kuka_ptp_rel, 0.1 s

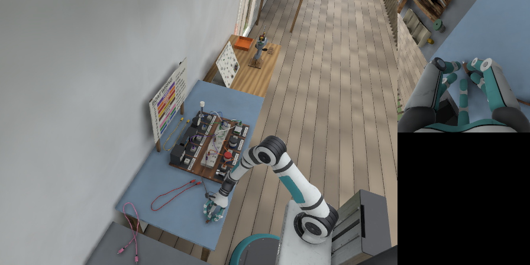R joints 21 51 115 71 49 18, 511 22 838, 17 70 -69, -17 -67 -72, 31, tips 0 -23 147, 22 -7 147, 14 19 147, -14 19 146, -22 -7 147. Torso joints 735. Base. Camera 417 582 2196, 22 -62 -76, -93 -38 4

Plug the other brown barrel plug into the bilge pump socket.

PTP_REL {A1 -0.39, A2 0.57, A3 -0.39, A4 0.50, A5 -0.14, A6 -0.19}
GRIP(31.3)
